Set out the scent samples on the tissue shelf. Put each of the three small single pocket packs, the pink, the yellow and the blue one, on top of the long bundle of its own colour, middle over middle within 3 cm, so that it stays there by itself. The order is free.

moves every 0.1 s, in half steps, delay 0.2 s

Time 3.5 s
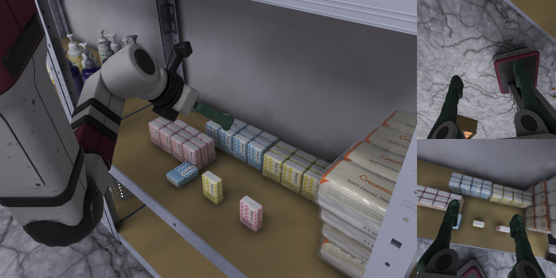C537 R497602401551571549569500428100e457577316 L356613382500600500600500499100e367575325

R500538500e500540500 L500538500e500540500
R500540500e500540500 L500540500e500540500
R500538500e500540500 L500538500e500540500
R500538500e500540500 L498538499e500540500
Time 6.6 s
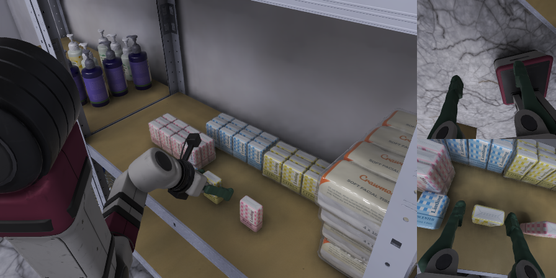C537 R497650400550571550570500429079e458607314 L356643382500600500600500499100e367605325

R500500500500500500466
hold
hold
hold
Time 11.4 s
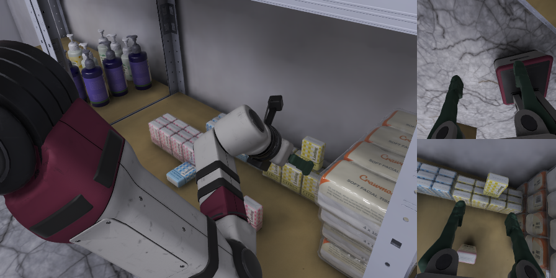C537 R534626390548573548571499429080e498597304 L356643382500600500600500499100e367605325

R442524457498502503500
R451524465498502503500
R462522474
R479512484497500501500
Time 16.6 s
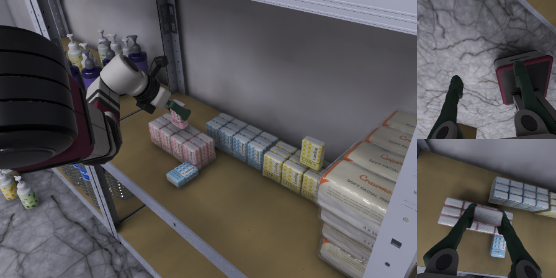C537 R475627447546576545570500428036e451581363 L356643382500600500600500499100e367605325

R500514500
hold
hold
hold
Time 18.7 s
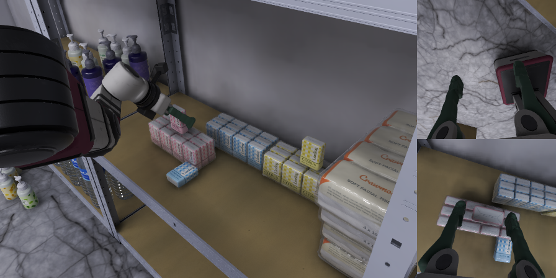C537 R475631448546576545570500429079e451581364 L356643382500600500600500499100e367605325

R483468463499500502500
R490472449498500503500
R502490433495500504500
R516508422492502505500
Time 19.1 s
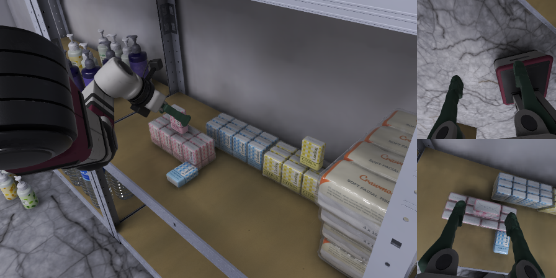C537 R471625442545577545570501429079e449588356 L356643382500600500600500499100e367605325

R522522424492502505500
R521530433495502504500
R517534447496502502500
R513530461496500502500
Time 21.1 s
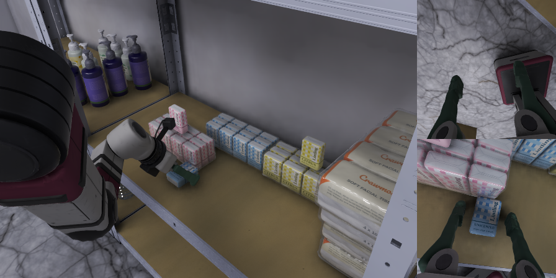C537 R477655419542582539569499428079e451600338 L356643382500600500600500499100e367605325

R501500498500500500460
R500500500500500500460
R500500500500500500460
R500500500500500500466
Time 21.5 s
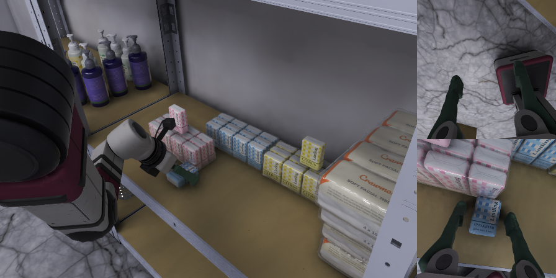C537 R477655419542582539569499428070e451600338 L356643382500600500600500499100e367605325

hold
hold
hold
R500500500500500500497
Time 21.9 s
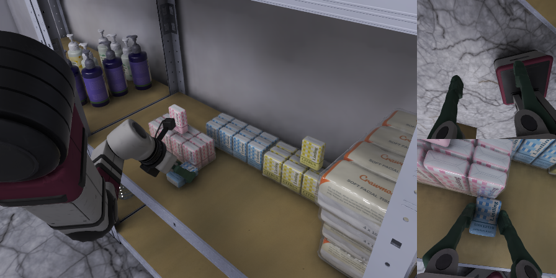C537 R477655419542582539569499428037e451600338 L356643382500600500600500499100e367605325

hold
hold
hold
R497474498
R494448494500498500500
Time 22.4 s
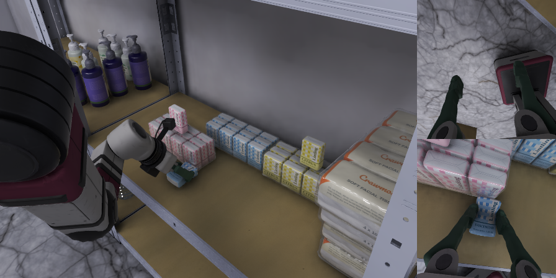C537 R477655419542582539569499428034e451600338 L356643382500600500600500499100e367605325

R493426493500496500500
R498414496500494500500
R523418512500492500500
R548432533500490500500
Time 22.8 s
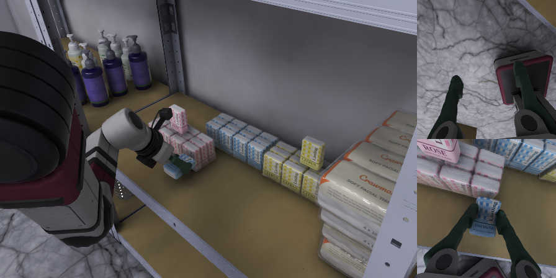C537 R475642418541582540571500429034e449601336 L356643382500600500600500499100e367605325

R569456548500488500500
R580476557500488500500
R581490558500488500500
R581496558500488500500
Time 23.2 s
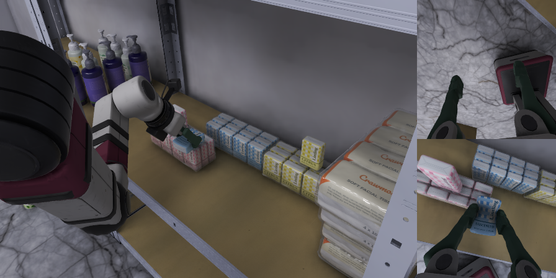C537 R487630425537582544576500435034e462597344 L356643382500600500600500499100e367605325

R581502558502488501500
R576504555503488499500
R564510545503492499500
R549518535500494500500
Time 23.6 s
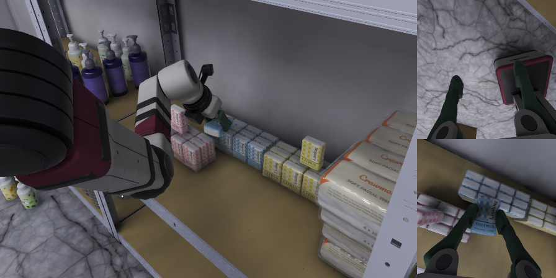C537 R506629438533582547582500442034e476588354 L356643382500600500600500499100e367605325

R530524524
R516524512
R507524504503500499500
R502522501
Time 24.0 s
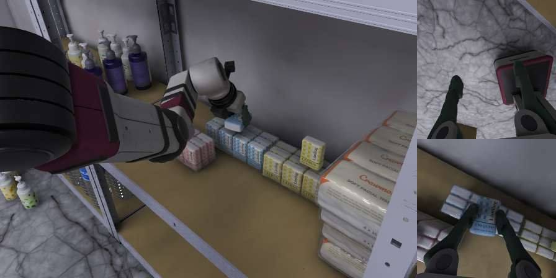C537 R515633445531582548584500446034e478580362 L356643382500600500600500499100e367605325

hold
hold
hold
R500502500
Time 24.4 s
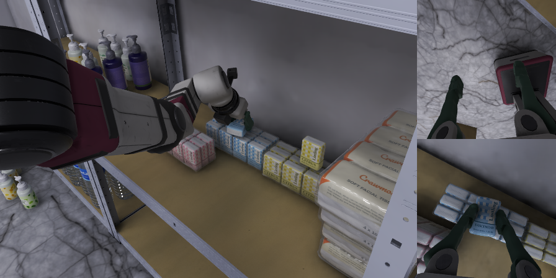C537 R516637445531582549584501445034e477579363 L356643382500600500600500499100e367605325

hold
hold
hold
R500500500500500500540
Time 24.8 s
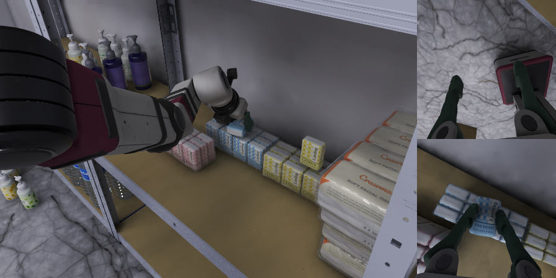C537 R516637445531582548584501445034e477579363 L356643382500600500600500499100e367605325

R500500500500500500540
R500500500500500500540
R500500500500500500540
R500500500500500500540
R500500500500500500540
R500500500500500500536
hold
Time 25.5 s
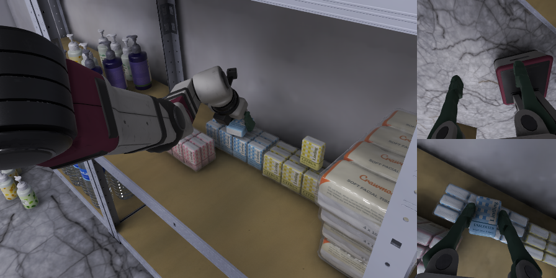C537 R516637445531582548584501445052e477579363 L356643382500600500600500499100e367605325

hold
hold
hold
hold
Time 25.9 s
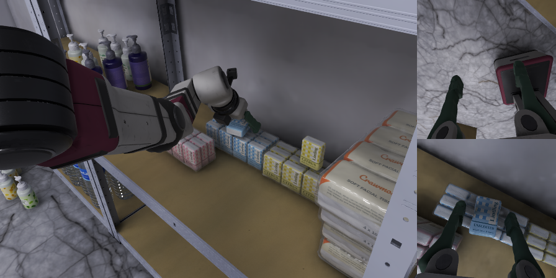C537 R516637445531582548584501445080e477579363 L356643382500600500600500499100e367605325

R498482496
R495464492
R487452483
R475448472
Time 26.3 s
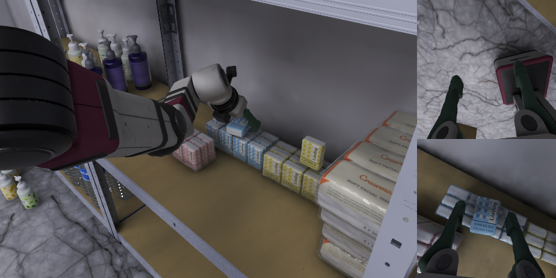C537 R515633445531582549584501446080e478582360 L356643382500600500600500499100e367605325

R460450458
R449454446
R444462443
R444468446
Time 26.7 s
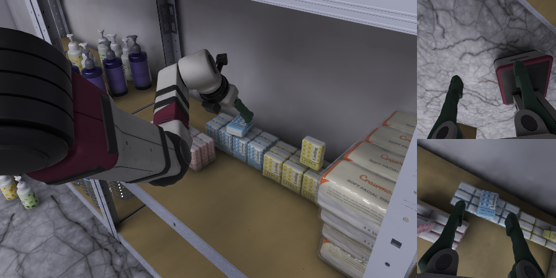C537 R507622436531582549584501446080e478591351 L356643382500600500600500499100e367605325

R452474453
R462480462
R479490480
R494498494
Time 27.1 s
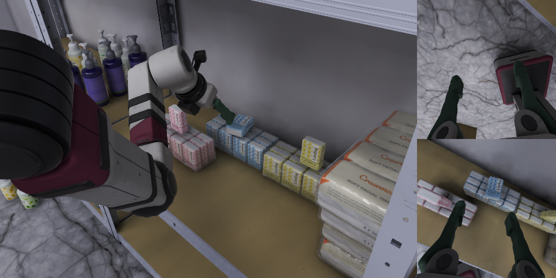C537 R496615425531581549584501446080e472597344 L356643382500600500600500499100e367605325

hold
hold
hold
hold
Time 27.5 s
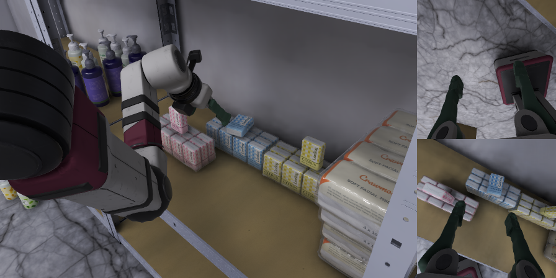C537 R496615425531582549584500446080e471597344 L356643382500600500600500499100e367605325

hold
hold
hold
hold
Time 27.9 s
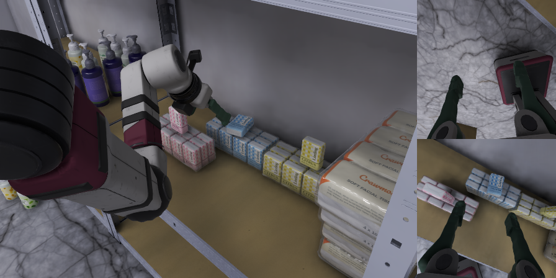C537 R496615425531582548584500446080e471597344 L356643382500600500600500499100e367605325

hold
hold
hold
hold
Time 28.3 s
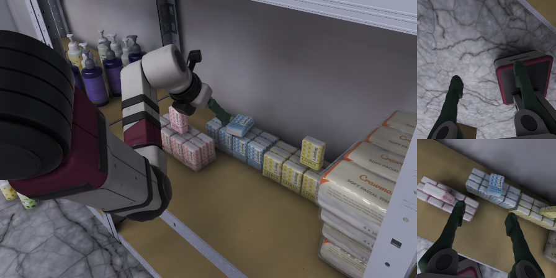C537 R496615425531582548584500446080e471597344 L356643382500600500600500499100e367605325

done
